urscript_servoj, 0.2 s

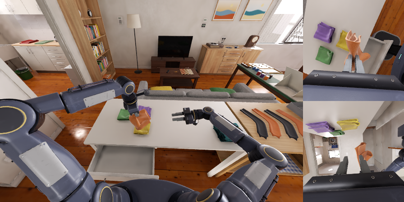R joints 56 75 75 84 -14 63 92, 523 -128 1038, 0 97 -24, -100 0 0, 31. L joints 20 25 55 97 -38 72 -30, 455 113 1138, 15 -12 -98, -95 -28 -11, 8. Torso joints 575. Base. Camera 57 3 1597, 75 4 -66, 5 -100 0
servoj([0.9707, 1.3045, 1.3005, 1.4620, -0.2526, 1.0995, 1.6067]) # right
rq_move(183) # right
servoj([0.3512, 0.4379, 0.9534, 1.6898, -0.6664, 1.2540, -0.5258]) # left
rq_move(236) # left
set_torso([0.575])
set_base([0.000, 0.000, 0.0000])

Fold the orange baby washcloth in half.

servoj([0.4317, 0.3829, 0.9445, 1.7719, -0.6240, 1.2037, -0.4699]) # left
rq_move(241) # left
set_base([0.000, 0.000, 0.0001])
